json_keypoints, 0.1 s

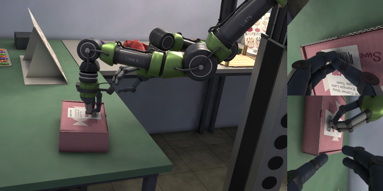R 492 -41 154, 81 30 -50, 47 18 87, 24, tips 0 -21 146, 12 20 147, -12 20 146. L 582 46 92, -23 -44 -87, 29 82 -49, 0, tips 0 2 144, 12 -4 146, -12 -4 146. Base. Camera 662 1207 650, -19 -90 -38, -98 16 13
{"right": {"points": [395.0, -77.6, 214.0, 482.3, -44.8, 135.3, 502.6, -37.1, 173.1], "thumb": [0.0, -20.9, 145.6], "index": [11.5, 19.8, 146.6], "middle": [-11.5, 20.0, 146.4]}, "left": {"points": [609.0, 99.0, 196.0, 584.4, 54.3, 87.0, 578.6, 37.9, 96.9], "thumb": [0.0, 1.9, 143.7], "index": [11.5, -4.5, 146.2], "middle": [-11.5, -3.8, 146.4]}, "base": [0.0, 0.0, 0.000]}

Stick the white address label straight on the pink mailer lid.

{"right": {"points": [396.4, -77.6, 213.3, 483.5, -44.9, 134.4, 504.0, -37.2, 172.4], "thumb": [0.0, -21.0, 145.2], "index": [11.5, 20.1, 146.7], "middle": [-11.5, 20.1, 146.4]}, "left": {"points": [609.0, 99.0, 181.0, 583.7, 54.3, 72.1, 578.0, 37.9, 82.0], "thumb": [0.0, -2.8, 141.5], "index": [11.5, 0.7, 143.8], "middle": [-11.5, 3.1, 143.3]}}
